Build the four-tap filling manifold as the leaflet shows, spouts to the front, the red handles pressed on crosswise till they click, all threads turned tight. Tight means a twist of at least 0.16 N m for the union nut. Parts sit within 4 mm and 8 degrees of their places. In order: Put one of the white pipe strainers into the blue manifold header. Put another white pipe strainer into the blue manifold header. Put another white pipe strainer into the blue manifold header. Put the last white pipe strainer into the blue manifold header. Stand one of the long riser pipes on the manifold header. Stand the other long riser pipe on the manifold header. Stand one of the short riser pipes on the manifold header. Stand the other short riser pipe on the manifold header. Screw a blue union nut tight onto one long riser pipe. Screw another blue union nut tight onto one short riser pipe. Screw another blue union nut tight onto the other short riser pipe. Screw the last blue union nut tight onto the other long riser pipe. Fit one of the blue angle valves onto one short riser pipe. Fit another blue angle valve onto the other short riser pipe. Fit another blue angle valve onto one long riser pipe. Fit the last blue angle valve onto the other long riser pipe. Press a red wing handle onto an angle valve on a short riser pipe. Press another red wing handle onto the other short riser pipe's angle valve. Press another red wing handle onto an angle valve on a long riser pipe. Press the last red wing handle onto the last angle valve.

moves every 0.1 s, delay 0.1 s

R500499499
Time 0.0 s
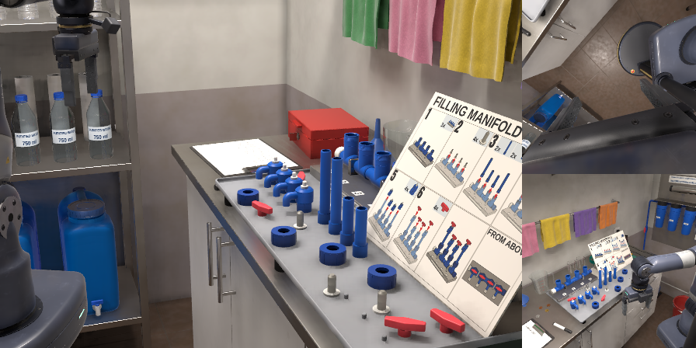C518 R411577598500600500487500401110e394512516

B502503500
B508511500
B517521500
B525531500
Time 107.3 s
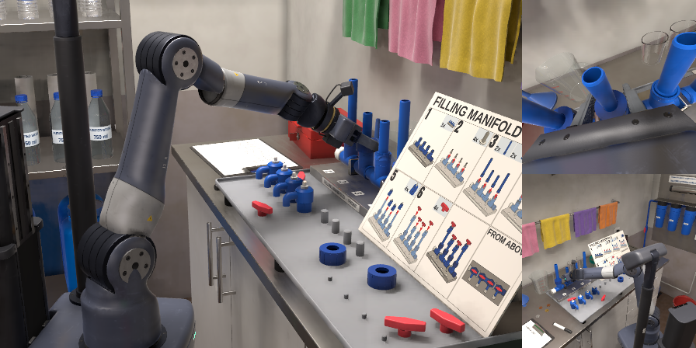C518 R564613633585549520523500403051e457553566

R495498496500491500500
hold
hold
hold
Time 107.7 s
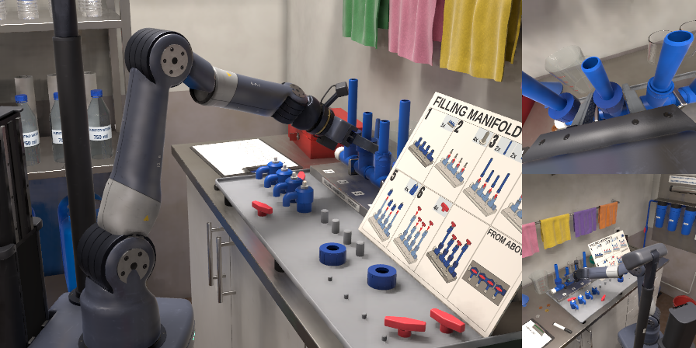C518 R563613632582550529533499406050e456552564

hold
R500499499500500500460
R500499499500500500460
R500500499501500500460
R499500499501500500490
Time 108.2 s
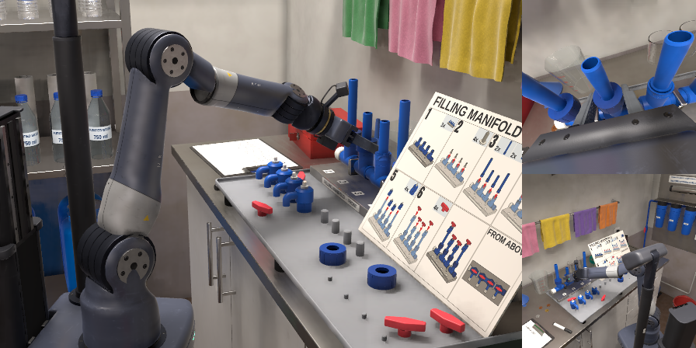C518 R563613632582549529533500406046e456552564

R500500499500501500490
R500500498500507500490
R500500497500515500500
R500500497500520500500
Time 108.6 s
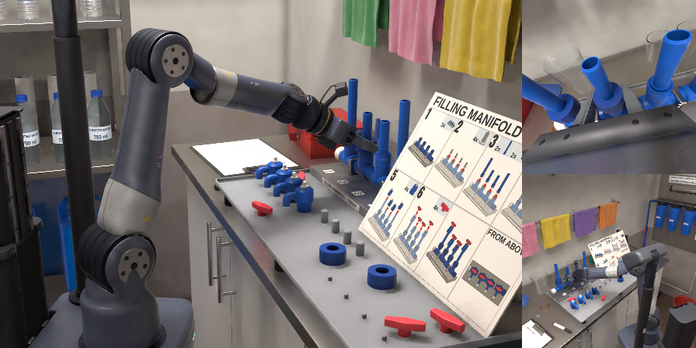C518 R563613632584549521525500403046e456553566

R500500497500519500500
R501499498500512500500
R500499498500506500500
hold
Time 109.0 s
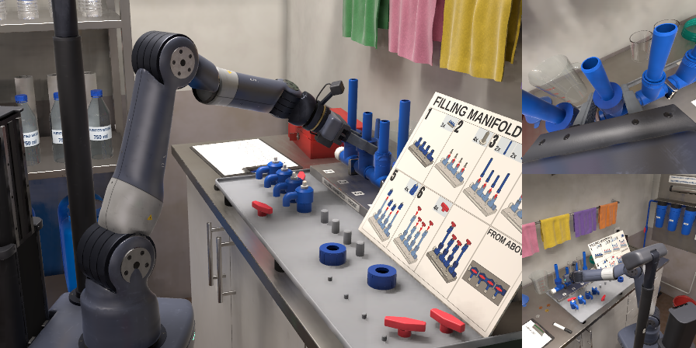C518 R563613631586550508509500400045e458554570

hold
R499499499500503500517
hold
hold
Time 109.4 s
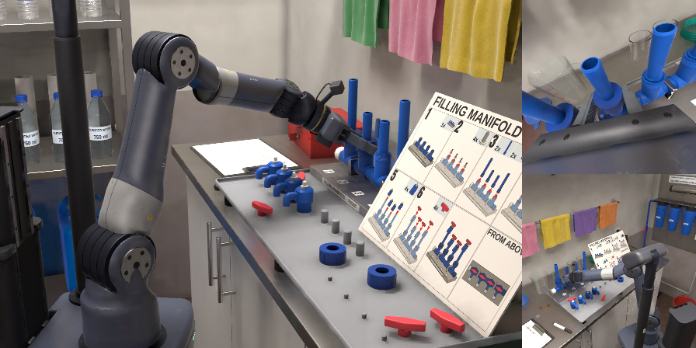C518 R563613632586550507508500400055e458554570

hold
R497498498
R484490497500499500500
R471482493500498500500
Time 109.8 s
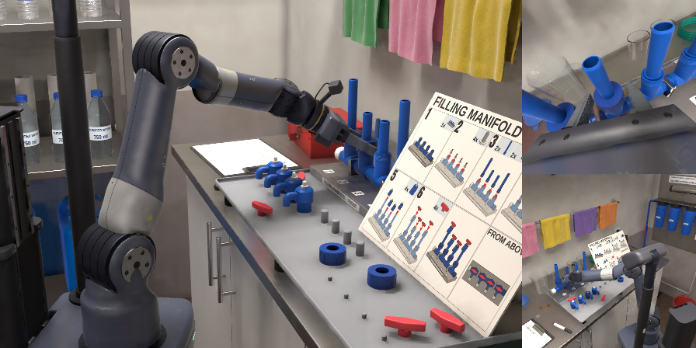C518 R560612631587550506507500400062e456553569

R467485478500498500500
R470494464
R476500454
R480504449
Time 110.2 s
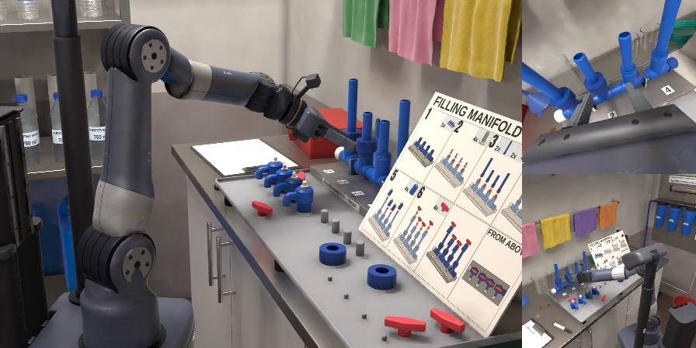C518 R547608618587549508509500400062e443548555

R484506447500500502500
R486507446500500504500
R487507446500500505500
R488507445499500505500
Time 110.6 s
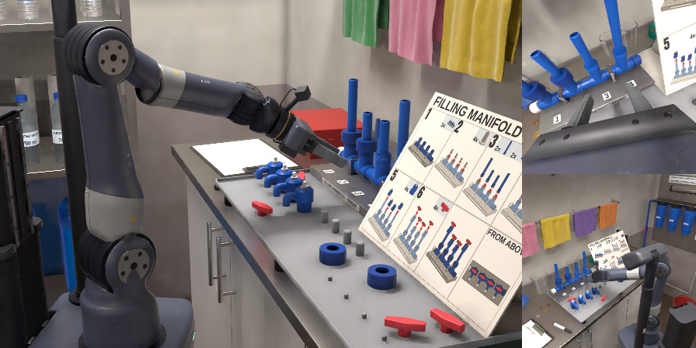C518 R540611595584553509510500401062e430548541

R490508446499499506500
R491509446499499506500
R491509445499500506500
R491509445499500507500
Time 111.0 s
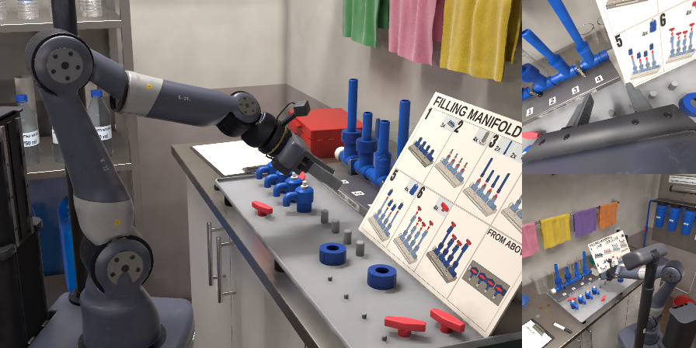C518 R536615572579560509511500401062e416550538

R492510446499499507500
R493510446499499506500
R493511447499499505500
R494511451498499505500
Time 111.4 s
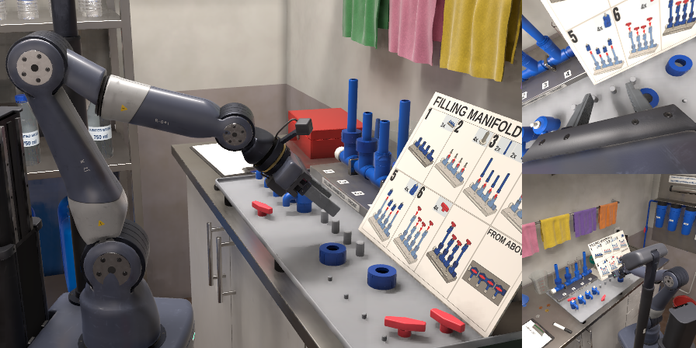C518 R532619549573567510513501401062e410551546

R496512460498500504500
R498512470499500503500
R499509484
hold
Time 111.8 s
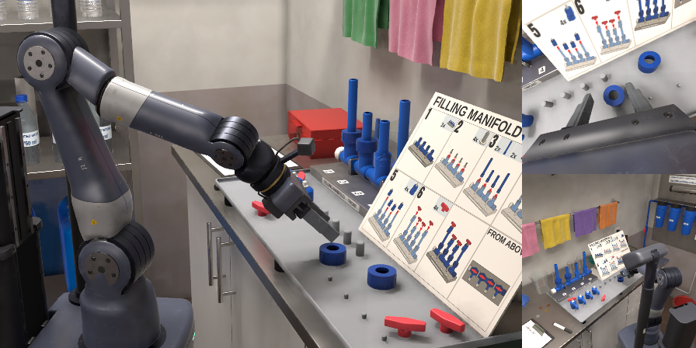C518 R531624536571570510514500401062e414550551

hold
hold
hold
hold
hold
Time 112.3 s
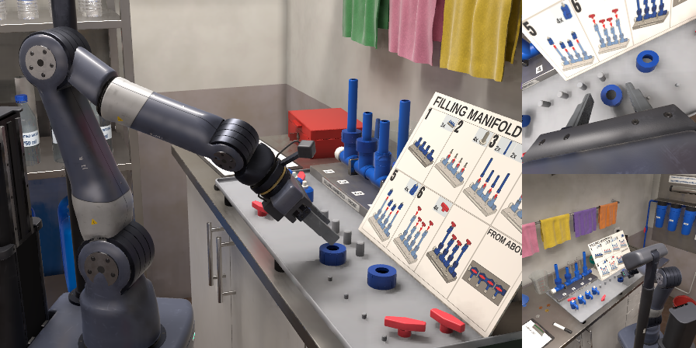C518 R531624536570570509513500401062e414550551

R501501500
hold
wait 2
R503513501500500501500
R507525502
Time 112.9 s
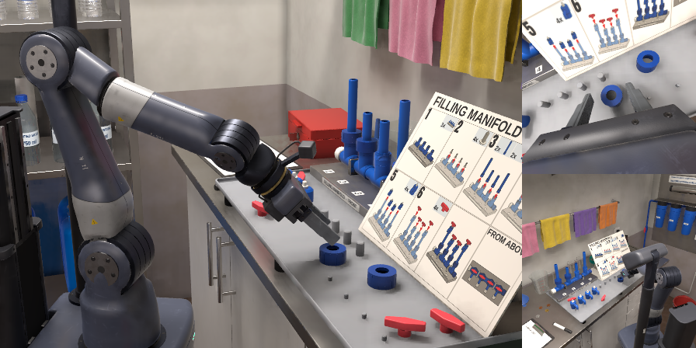C518 R531624536571570509513500401062e416549550

R508525501
R505516500
R501507500
hold
